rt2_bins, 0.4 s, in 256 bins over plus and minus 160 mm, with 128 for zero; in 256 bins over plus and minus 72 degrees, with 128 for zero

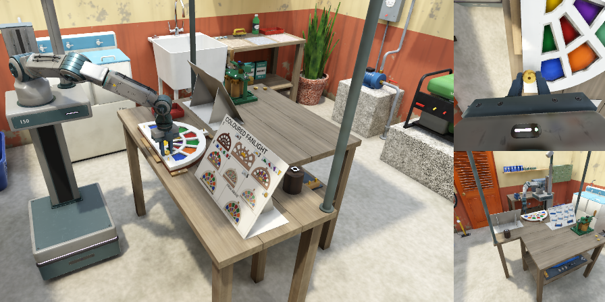R 560 448 72, 1 0 -100, -10 99 0, 27. Base. Camera 1780 44 870, -73 43 -53, 49 87 3

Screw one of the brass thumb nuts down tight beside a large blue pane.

0 136 129 128 128 128 128 218 128 128 128
